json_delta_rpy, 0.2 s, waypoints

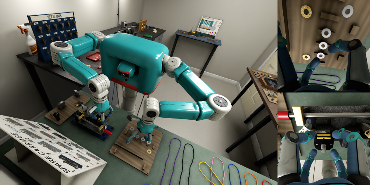R 418 46 114, 0 0 -100, -70 -71 0, 49, tips 0 -31 122, 32 0 123, 0 31 123, -31 0 123. L 371 275 59, 0 0 -100, -53 -85 0, 27, tips 0 20 111, 97 0 108, 0 -20 111, -95 0 110. Base. Camera 750 343 661, -73 -26 -64, -43 89 14

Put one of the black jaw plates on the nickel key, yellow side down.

{"right": {"position": {"x": -1.0, "y": -3.7, "z": 22.6}, "rotation": {"roll": -0.1, "pitch": 0.1, "yaw": 0.0}, "grip": 0.40, "thumb": {"thumb_x": 0.0, "thumb_y": -1.9, "thumb_z": 0.0}, "index": {"index_x": -0.3, "index_y": 0.0, "index_z": 0.0}, "middle": {"middle_x": 0.0, "middle_y": 0.2, "middle_z": 0.0}, "ring": {"ring_x": -0.2, "ring_y": 0.0, "ring_z": 0.0}}, "left": {"thumb": {"thumb_x": 0.0, "thumb_y": -0.4, "thumb_z": 0.2}, "index": {"index_x": 0.2, "index_y": 0.0, "index_z": 0.3}, "middle": {"middle_x": 0.0, "middle_y": -0.2, "middle_z": 0.1}, "ring": {"ring_x": -2.3, "ring_y": 0.0, "ring_z": -2.3}}}
